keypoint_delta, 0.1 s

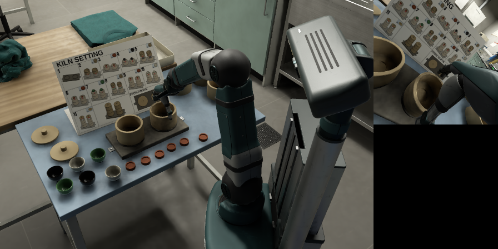R -94 905 1120, 0 100 1, -46 -1 89, 96, tips 15 -19 119, 21 113 120, 4 113 122. Base. Camera 1006, 0 66 75, 100 0 0

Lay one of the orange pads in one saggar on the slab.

R500479500500500500500500500t500499500i500500500m500500500 B500500500
